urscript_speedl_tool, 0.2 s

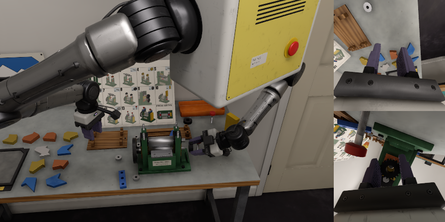R 104 761 839, -87 45 19, 7 50 -87, 37. L -266 641 787, 0 100 0, -43 0 -90, 35. Base. Camera 830, 0 57 82, 100 1 0

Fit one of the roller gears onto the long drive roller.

speedl(in_tool([-0.013, 0.004, 0.030, 0.00, 0.00, 0.00]), a=5) # right
rq_move(180) # right
speedl(in_tool([0.000, 0.000, 0.000, 0.00, 0.00, 0.00]), a=5) # left
rq_move(161) # left
set_base([0.000, 0.000, 0.00])
